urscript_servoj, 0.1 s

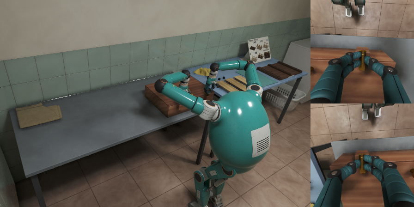R joints 115 71 -76 120 103 -88 -16, 431 -163 148, 1 0 -100, 0 100 0, 4, tips 0 -11 146, 12 11 146, -12 10 146. L joints 119 67 -82 118 -76 85 166, 430 136 145, -1 1 -100, 0 100 1, 4, tips 0 12 146, 12 -10 147, -12 -9 147. Torso joints 409. Base. Camera -735 1221 1153, 68 -49 -55, -54 -84 8
servoj([1.9993, 1.2423, -1.3344, 2.0858, 1.7918, -1.5276, -0.2785]) # right
rq_move(246) # right
set_thumb([0.000, -0.011, 0.146]) # right
set_index([0.012, 0.011, 0.146]) # right
set_middle([-0.012, 0.010, 0.146]) # right
servoj([2.0824, 1.1650, -1.4288, 2.0555, -1.3210, 1.4799, 2.9036]) # left
rq_move(246) # left
set_thumb([0.000, 0.012, 0.146]) # left
set_index([0.012, -0.010, 0.147]) # left
set_middle([-0.012, -0.009, 0.147]) # left
set_torso([0.409])
set_base([0.000, 0.000, 0.0000])

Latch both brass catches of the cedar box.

servoj([2.0030, 1.2402, -1.3323, 2.0819, 1.7954, -1.5317, -0.2797]) # right
rq_move(231) # right
set_thumb([0.000, -0.016, 0.146]) # right
set_index([0.012, 0.016, 0.146]) # right
set_middle([-0.012, 0.015, 0.146]) # right
servoj([2.0875, 1.1652, -1.4253, 2.0528, -1.3145, 1.4861, 2.9024]) # left
rq_move(232) # left
set_thumb([0.000, 0.015, 0.146]) # left
set_index([0.012, -0.014, 0.147]) # left
set_middle([-0.012, -0.014, 0.147]) # left
